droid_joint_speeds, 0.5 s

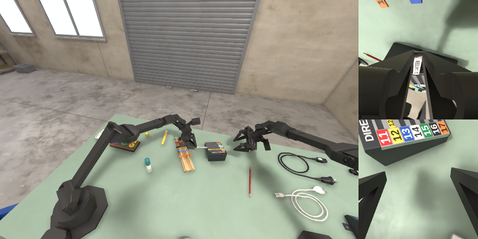R joints 20 24 91 40 56 96, 490 -197 82, 4 58 -81, 99 -10 -2, 66. L joints 34 50 55 47 69 -62, 474 22 50, -24 -66 -71, 94 3 -34, 8. Camera -76 16 680, 77 15 -63, 19 -98 0

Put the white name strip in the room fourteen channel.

[0.00, 0.00, 0.00, 0.00, 0.00, 0.00, 0.00, 0.00, 0.03, -0.05, -0.01, 0.01, 0.04, 0.95]
